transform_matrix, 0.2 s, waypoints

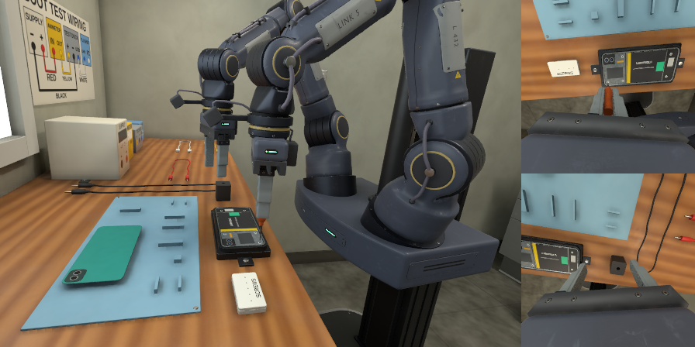R 432 -69 913, 0 -1 -100, 14 -99 1, 80. L 394 165 904, 0 0 -100, -27 -96 0, 13. Camera 550 571 1085, -33 -90 -27, -94 32 7
right matrix: 0.990 0.142 0.005 0.432 0.143 -0.990 -0.008 -0.069 0.004 0.009 -1.000 0.913; gripper: 0.080
left matrix: 0.963 -0.269 0.000 0.394 -0.269 -0.963 -0.002 0.165 0.001 0.002 -1.000 0.904; gripper: 0.013

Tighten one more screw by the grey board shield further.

right matrix: 0.991 0.134 0.002 0.431 0.134 -0.991 -0.007 -0.069 0.001 0.007 -1.000 0.913
left matrix: 0.881 -0.473 -0.002 0.394 -0.473 -0.881 -0.002 0.165 -0.001 0.002 -1.000 0.900; gripper: 0.000
